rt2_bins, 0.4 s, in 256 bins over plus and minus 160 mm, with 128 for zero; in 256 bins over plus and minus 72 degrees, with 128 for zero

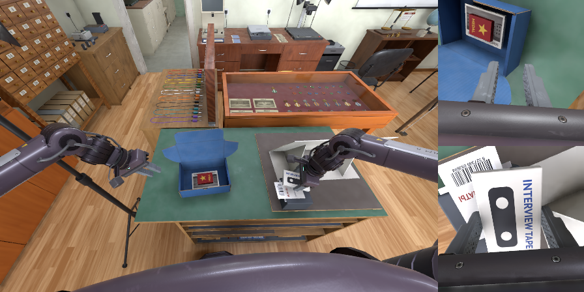R 402 -375 128, 15 3 -99, 93 -35 13, 68. L 469 199 205, 11 -48 -87, -8 87 -49, 30. Base. Camera 130 -10 742, 63 -8 -78, -12 -99 0

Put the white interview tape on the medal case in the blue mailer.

0 149 211 131 130 129 138 112 128 128 128 128 128 128 186 128 128 128
